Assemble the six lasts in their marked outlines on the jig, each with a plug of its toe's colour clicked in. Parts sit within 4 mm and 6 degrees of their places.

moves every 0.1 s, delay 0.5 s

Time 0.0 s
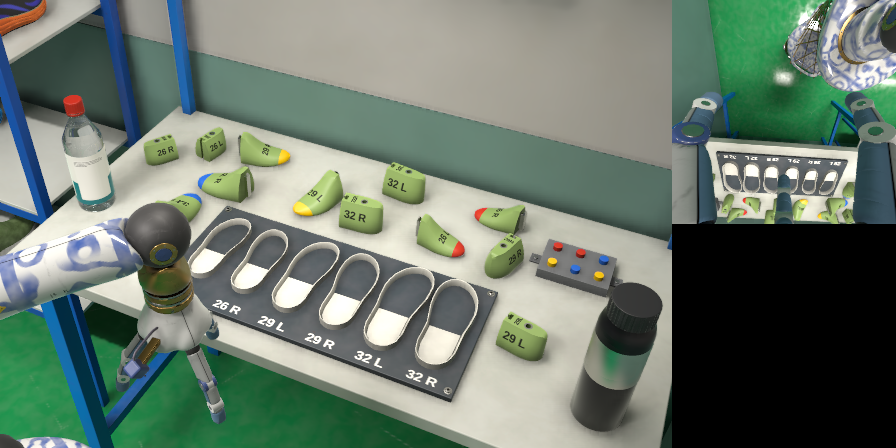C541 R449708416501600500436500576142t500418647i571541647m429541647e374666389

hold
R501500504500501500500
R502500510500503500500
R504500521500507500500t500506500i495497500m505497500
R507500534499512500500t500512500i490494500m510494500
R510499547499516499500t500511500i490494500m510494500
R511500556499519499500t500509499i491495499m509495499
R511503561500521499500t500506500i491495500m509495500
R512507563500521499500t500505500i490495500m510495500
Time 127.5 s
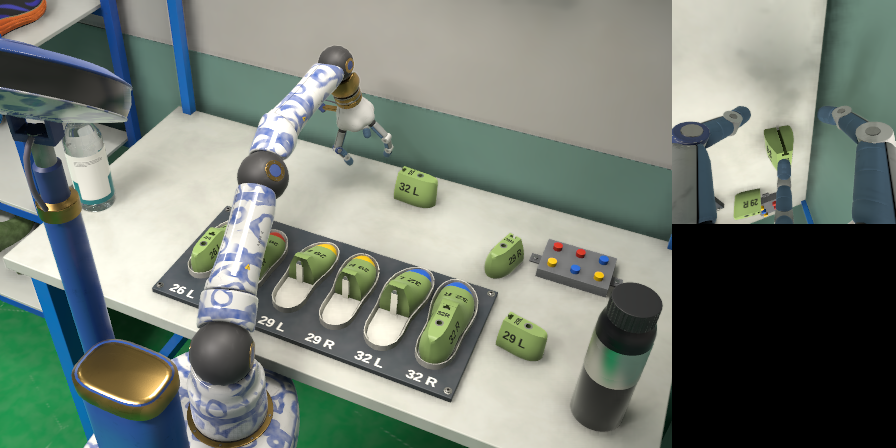C541 R517760621530594514582467546085t500449647i544525646m457525647e465720541

B500475500
B500484500
hold
hold
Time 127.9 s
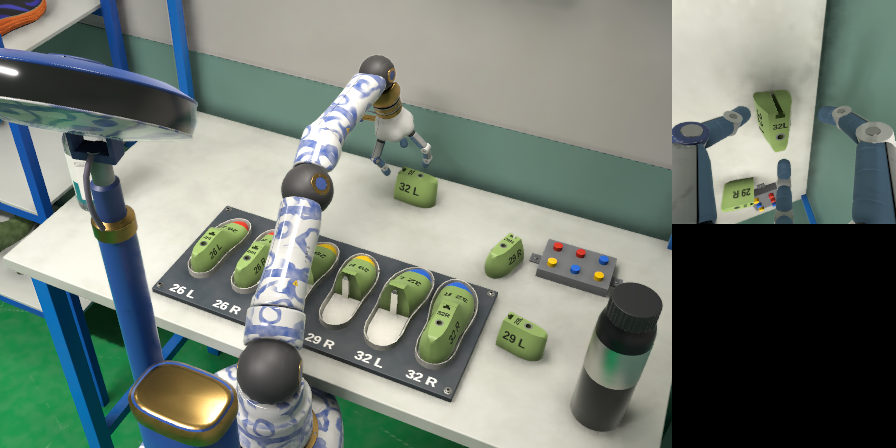C541 R538760612529595514582467546085t500449647i544525646m457525647e486720531

hold
hold
hold
hold
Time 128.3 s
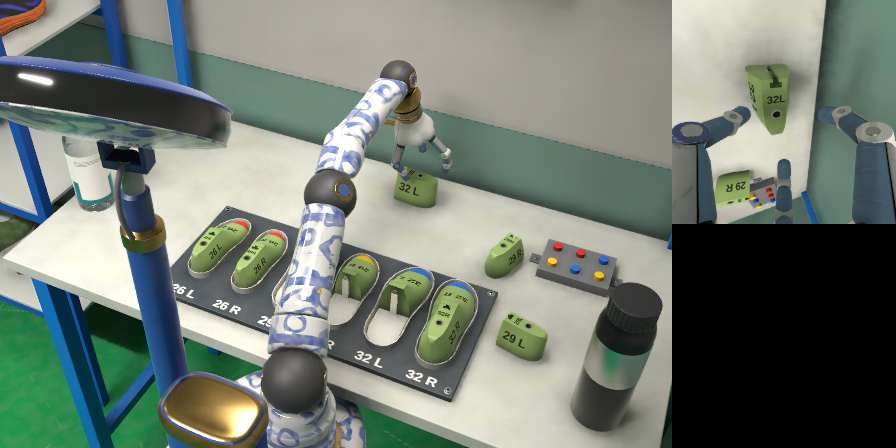C541 R549760607529595514582467546085t500449647i544525646m457525647e497720527

hold
R500509499498500501500
R500519498496500502500
R500527498495500502500
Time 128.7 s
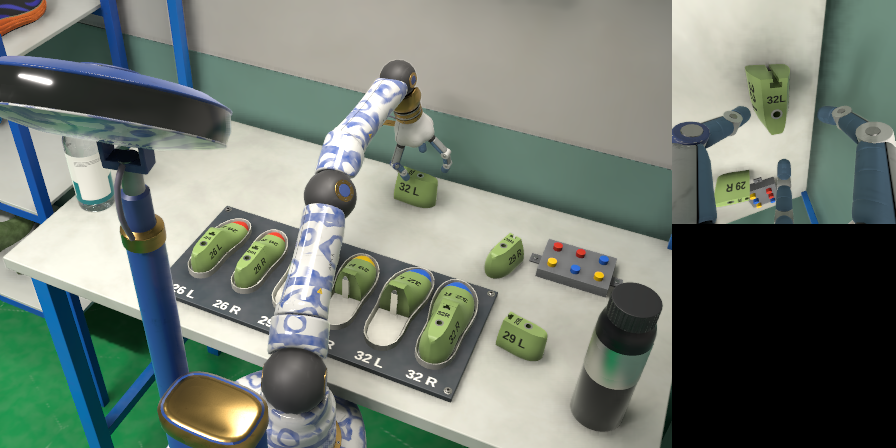C541 R549760607530594514582467546085t500449647i544525646m457525647e497720526

R500531498495500502500
R500529499
R501526500t500502500i498499500m501499500
R500518500t500504500i495497500m505497500
R500511500t500502500i498499500m501499500
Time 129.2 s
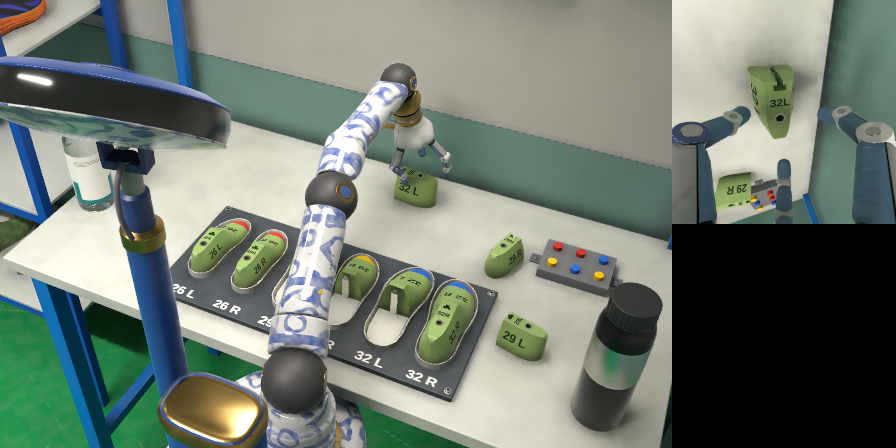C541 R549762606529595512583469547085t500449647i544525646m457525647e498722527

R500505499
hold
hold
Rt500503500i497499500m503499500
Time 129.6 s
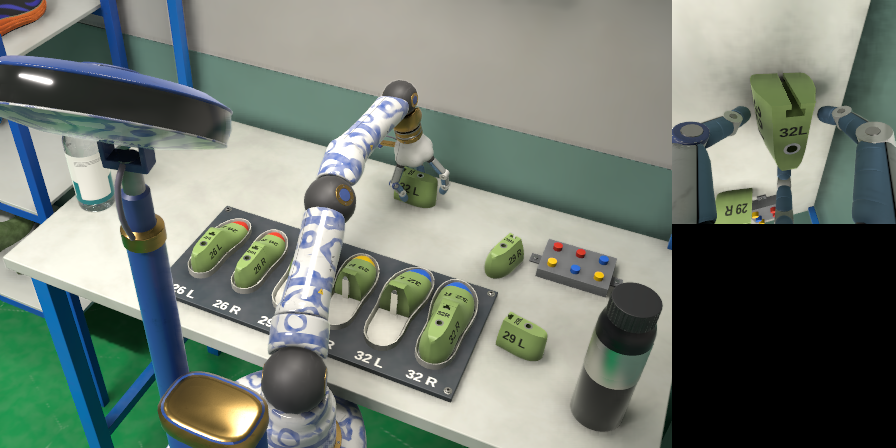C541 R549775606527596507583473548085t500449647i544525646m457525647e496726529

Rt500508500i493496500m508496500
Rt500502500i498499500m502499500
Rt500507499i491495499m509495498
Rt500512497i484490496m515491496
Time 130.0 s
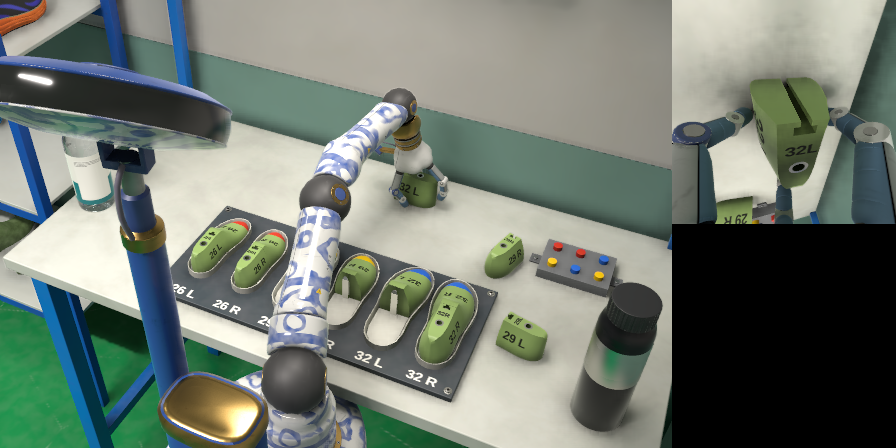C541 R549779606527596507583473548080t500452647i541524646m458524647e494725529

Rt500517496i478487494m520488494
hold
Ri480487494m517490495
Rm517491495
